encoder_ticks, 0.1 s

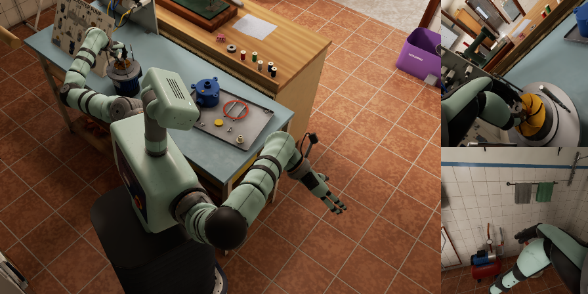R joints 24 147 7 129 -118 105 -51, 367 -391 481, 68 -20 -71, -26 -96 2, 81, tips 13 -10 103, 18 89 104, 3 90 105. L joints -41 60 62 83 104 -80 7, 170 750 190, -1 -1 -100, -88 -48 1, 15, tips 12 -27 104, 20 -55 105, 5 -54 104. Torso joints 269. Base. Camera -208 -745 1438, 32 53 -79, 86 -51 1
2321,3717,2124,3521,701,3242,1472,81,13,-10,103,18,89,104,3,90,105,1584,2732,2755,2990,3229,1138,2128,15,12,-27,104,20,-55,105,5,-54,104,269,0,0,2048

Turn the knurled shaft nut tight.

2320,3717,2123,3520,701,3241,1472,81,13,-10,103,18,89,104,3,90,105,1656,2785,2748,2819,3450,972,1798,0,13,-39,100,19,-49,103,5,-49,102,269,0,0,2048
